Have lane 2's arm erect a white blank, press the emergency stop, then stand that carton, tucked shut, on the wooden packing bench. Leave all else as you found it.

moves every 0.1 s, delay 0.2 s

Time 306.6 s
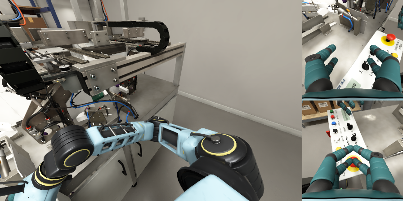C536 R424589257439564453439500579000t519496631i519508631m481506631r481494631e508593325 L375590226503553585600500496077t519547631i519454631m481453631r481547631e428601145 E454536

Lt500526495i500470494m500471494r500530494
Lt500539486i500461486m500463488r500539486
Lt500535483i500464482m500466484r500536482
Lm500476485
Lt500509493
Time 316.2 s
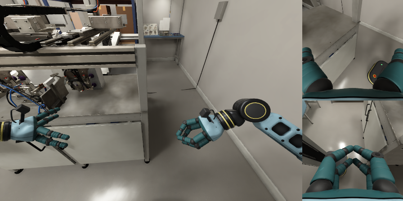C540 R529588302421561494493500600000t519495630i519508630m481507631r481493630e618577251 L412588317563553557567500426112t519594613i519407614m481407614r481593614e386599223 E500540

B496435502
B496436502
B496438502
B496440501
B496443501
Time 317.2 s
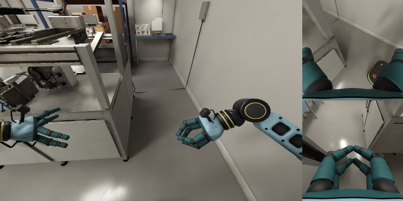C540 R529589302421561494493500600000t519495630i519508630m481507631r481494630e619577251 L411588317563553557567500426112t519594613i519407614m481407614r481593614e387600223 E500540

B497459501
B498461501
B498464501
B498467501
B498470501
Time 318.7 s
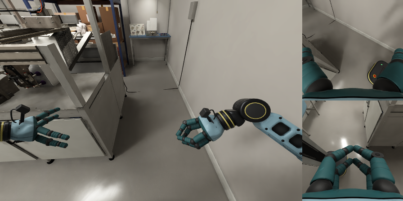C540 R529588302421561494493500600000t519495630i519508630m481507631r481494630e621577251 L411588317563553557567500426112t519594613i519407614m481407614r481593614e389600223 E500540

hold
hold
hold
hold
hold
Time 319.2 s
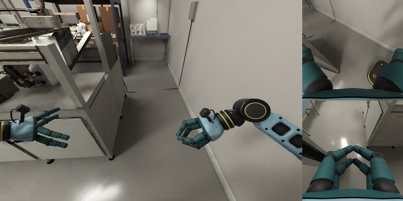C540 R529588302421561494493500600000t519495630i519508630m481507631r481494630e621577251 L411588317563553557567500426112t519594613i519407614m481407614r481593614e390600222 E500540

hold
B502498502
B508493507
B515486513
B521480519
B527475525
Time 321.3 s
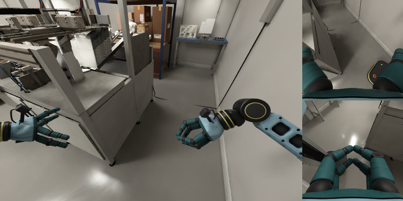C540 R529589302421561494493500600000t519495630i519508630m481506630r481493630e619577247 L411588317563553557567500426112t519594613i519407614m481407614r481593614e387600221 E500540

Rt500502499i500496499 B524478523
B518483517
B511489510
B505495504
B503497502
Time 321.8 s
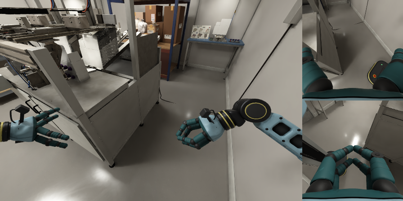C540 R529588302421561494493500600000t519495630i519508631m481506630r481493630e621577249 L411588317563553557567500426112t519594613i519407614m481407614r481593614e389600221 E500540

B506494504
Rm500497498 B511489508
B516484511
B521479514
B525474517
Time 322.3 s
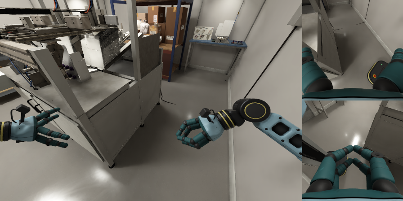C540 R529588303421562494493500600000t519495630i519508631m481507630r481493630e622578251 L412588317563553557567500426112t519594613i519407614m481407614r481593614e390600223 E500540

Rm500497499 B529470520
B533467523
B538464525
B541460527
B544457529
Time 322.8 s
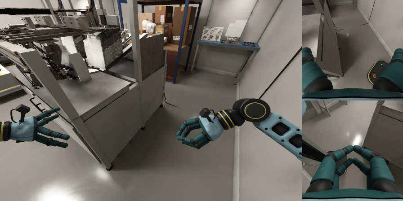C540 R529588302421561494493500600000t519495630i519508631m481507630r481494630e620577249 L412588317563553557567500426112t519594613i519407614m481407614r481593614e388600222 E500540

B546455531
B548453533
B550451534
B552450535
B553449535
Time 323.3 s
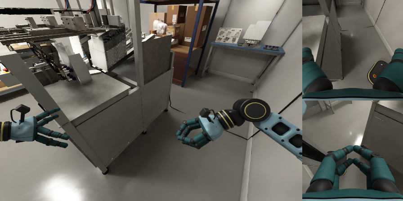C540 R529588302421561494493500600000t519495630i519508631m481507630r481494630e619577247 L411588317563553557567500426112t519594613i519407614m481407614r481593614e387600222 E500540

B553449535
B552449535
B551450534
B550451534
B549453533
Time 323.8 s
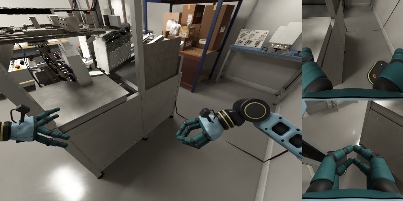C540 R529589302421561494493500600000t519495630i519508631m481507630r481494630e619577247 L411588317563553557567500426112t519594613i519407614m481407614r481593614e387599221 E500540

Rm500496498 B546455531
B544457529
B541460528
Ri500497498m500496499 B537463525
B533467523
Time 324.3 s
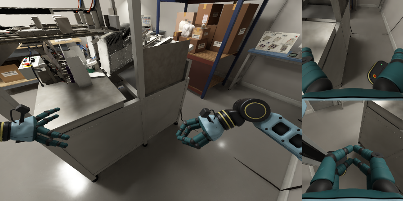C540 R529588302421561494493500600000t519495630i519508631m481507630r481494630e619577248 L411588317563553557567500426112t519594613i519407614m481407614r481593614e387600221 E500540

B530470520
B526475517
B521479514
B516484511
B511488508
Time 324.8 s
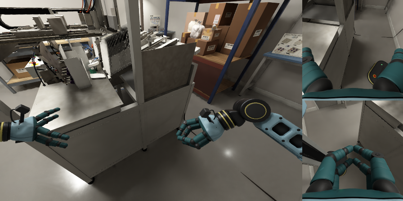C540 R529589302421561494493500600000t519495630i519508630m481507631r481494630e620577249 L411588317563553557567500426112t519594613i519407614m481407614r481593614e388600221 E500540

B506493505
B503497502
B506498503
B514495507
B523492511
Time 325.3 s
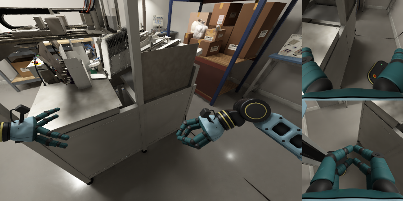C540 R529588302421561494493500600000t519495630i519508630m481507631r481494630e621577251 L411588317563553557567500426112t519594613i519407614m481407614r481593614e389600222 E500540

B531489515
B539486519
B545484523
B551482525
B555481528
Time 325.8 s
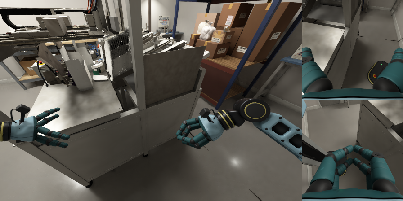C540 R529588302421561494493500600000t519495630i519508630m481507631r481494630e621577248 L411588317563553557567500426112t519594613i519407614m481407614r481593614e389600221 E500540

B559480530
B562479531
B563478531
B563478531
Rm500497498 B562478530
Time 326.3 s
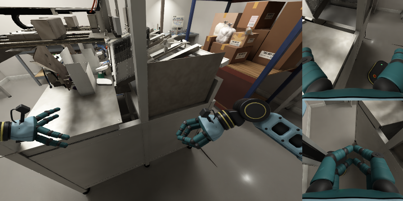C540 R529588302421561494493500600000t519495630i519508630m481507631r481494630e620577247 L411588317563553557567500426112t519594613i519407614m481407614r481593614e388600221 E500540

B559479529
B555481528
B551483526
B545484523
B538486519
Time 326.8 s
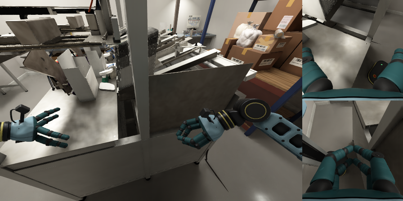C540 R529589302421561494493500600000t519495630i519508630m481507630r481494630e620577247 L411588317563553557567500426112t519594613i519407614m481407614r481593614e388599220 E500540

B531489515
B524492511
B515494508
B506497504
hold
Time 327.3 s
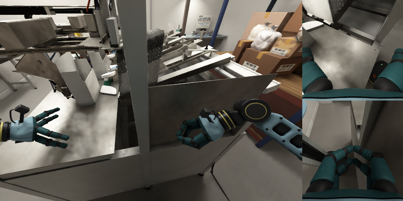C540 R529588302421561494493500600000t519495630i519508630m481507630r481494630e621577249 L411588317563553557567500426112t519594613i519407614m481407614r481593614e389600221 E500540

hold
Ri500496499
hold
hold
hold
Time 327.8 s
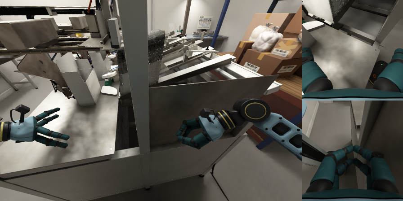C540 R529588302421561494493500600000t519495630i519508630m481507630r481494630e622577251 L412588317563553557567500426112t519594613i519407614m481407614r481593614e390600223 E500540

hold
L496502511502493499500t500495504i500505504m500505504r500495504
L491506525504485499500t500487509i500513509m500513509r500487509
L488508534505480498500t500487509i500513509m500513509r500487509
L487508536505478498500t500488507i500512507m500512507r500488507
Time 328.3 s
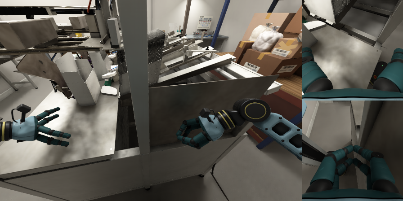C540 R529588302421561494493500600000t519495630i519508630m481507630r481494630e621577251 L411589320561552560570500429112t519591615i519409616m481409615r481591615e390600223 E500540

L487507535506478498500t500501500i500500499m500501500r500500499
L487507535506478498500t500488505i500517507m500517507r500483507
Rm500496499 L487507535506478498500t500493503i500510505m500509505r500491505
L487508536506477498500t500485506i500522509m500521509r500478509
L487508536506477498500t500481506i500531508m500530508r500469508
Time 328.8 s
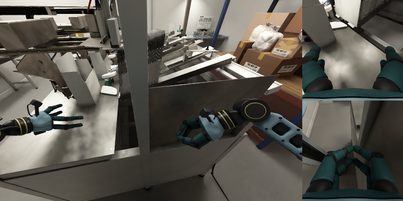C540 R529588302421561494493500600000t519495630i519508630m481507630r481494630e621577251 L404592337540546580589502455112t519576625i519425625m481425625r481575625e391602225 E500540

L487508536506477498500t500505499i500492497m500493497r500507497
L487508536506478498500t500511496e515515524
L488508536506478498500e521519529
L489508537506480499500e525519533
L491507539505482500500i500497498
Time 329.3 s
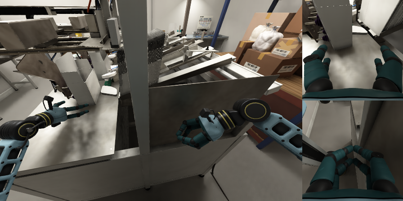C540 R529588302421561494493500600000t519495630i519508630m481507630r481494630e621577251 L398596354511538592599501487112t519573627i519430628m481430628r481570628e394606232 E500540

L492507540505484500500
L494507538504486500500
L497505526503490500500
L499502512501495501500
hold
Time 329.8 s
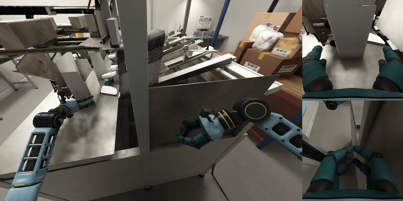C540 R529588302421561494493500600000t519495630i519508630m481507630r481494630e621577251 L393600371488532594599499512112t519576625i519425625m481425625r481575625e405612248 E500540

hold
hold
hold
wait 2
L499499499
hold
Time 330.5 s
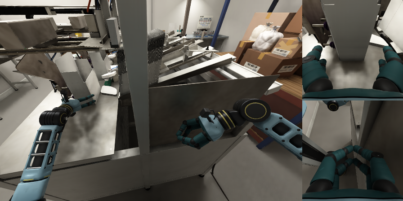C540 R529588302421561494493500600000t519495630i519508630m481507630r481494630e621577251 L393600373486531594599500515112t519576625i519425625m481425625r481575625e408613251 E500540

hold
hold
Ri500497498 L498500510t500496503i500504503m500505503r500496503
L496500521
Ri500497499 L495500527t500495503r500495503
Ri500497499 L495500526i500503501
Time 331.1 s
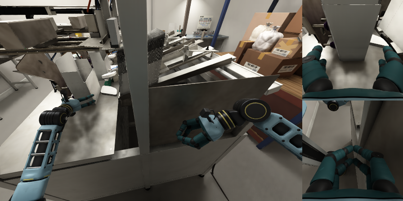C540 R529588302421561494493500600000t519495630i519508630m481507630r481494630e621577251 L393601374486531594599500515112t519575626i519425626m481425626r481575626e407612252 E500540

Rm500497499 L496500523t500493503i500509504m500508504r500491504
L496499520t500497501i500504502m500503501r500496502
L497499513t500494502i500509503m500509503r500490503
Lt500503499i500497499m500497499r500503499
Lt500503499
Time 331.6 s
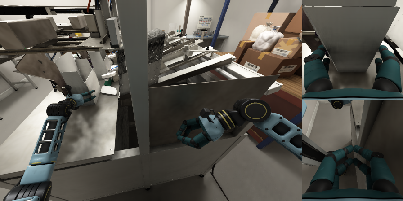C540 R529588302421561494493500600000t519495630i519508630m481507631r481494630e621577251 L391601386486531594599500515112t519567630i519433630m481433630r481567630e408608262 E500540

L500499499t500498501i500501500m500506500r500495500
Lt500501500i500503501m500505501r500493501
Li500499500m500505501r500495501
Li500497499m500506500r500495500
Lr500501500
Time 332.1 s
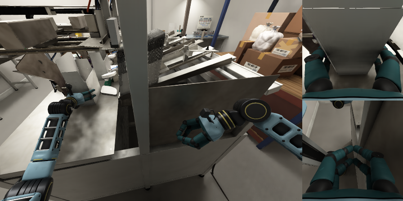C540 R529588302421561494493500600000t519495630i519508630m481507631r481494630e621577251 L390601388486531594599500515112t519567630i519434630m481437631r481562631e408607263 E500540

Lm500505500r500501500
Lt500494502i500506502m500505502r500494502
Lt500489503i500513504m500512503r500485503
Ri500496498 Lt500486504i500519505m500518503r500479503
Lt500490503m500521503r500480503
Ri500496499 Li500514504m500521503
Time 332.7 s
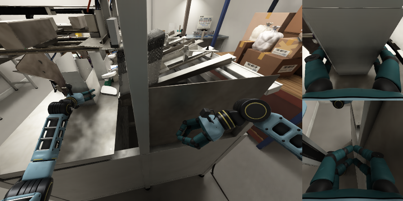C540 R529588302421561494493500600000t519495630i519508630m481507631r481494630e621577251 L390601388486531594599500515112t519565631i519435631m481441631r481560632e408607263 E500540

Li500513504m500519503r500482503
Lm500518503
hold
Rm500496498 L501499498
L502497490
L504495481e501507487
L506492471e500510479
L508490464e499511473
L509487456e497511466
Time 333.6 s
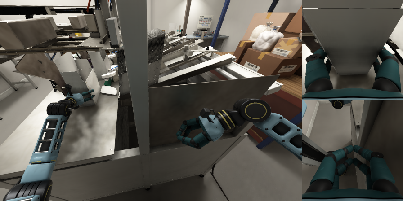C540 R529588302421561494493500600000t519495630i519508631m481507630r481494630e621577251 L391600385485531594599500515109t519563632i519437632m481442632r481559632e408609261 E500540

L510486450e497511462
L513485446500503500500e497509458
L517487446500505500500e496506455
L523489447500510500500e493500452
L527492449500514500500e490495449
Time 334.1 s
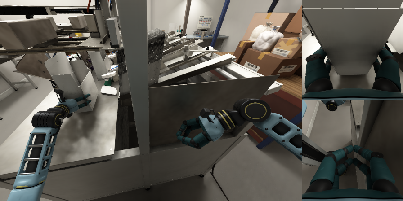C540 R529588302421561494493500600000t519495630i519508631m481507630r481494630e621577251 L395595365486531594599500514109t519563632i519437632m481442632r481559632e407614246 E500540

L530493449500517500500e490491448
L530494452501517500500e493489451
L522496467501513500500e496492466
hold
L503499496
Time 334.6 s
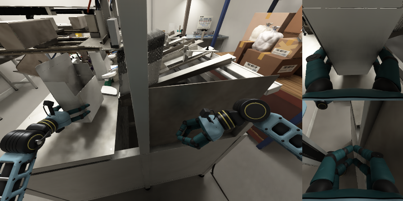C540 R529589302421561494493500600000t519495630i519508631m481507630r481494630e621577251 L407592342505531595600500495109t519563632i519437632m481442632r481559632e404612223 E500540

Rm500497498
hold
Rm500497499r500503499
hold
L501499498
